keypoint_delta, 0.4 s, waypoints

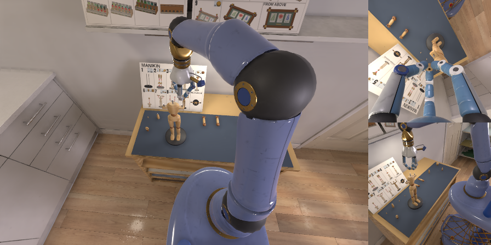R -7 443 450, 0 100 0, -95 0 -30, 10, tips 0 -12 146, 11 6 146, -13 7 147. Base. Camera 789, 0 82 57, 100 0 0

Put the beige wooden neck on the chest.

R458477490490500496509500502t500506497i493496496m508495496
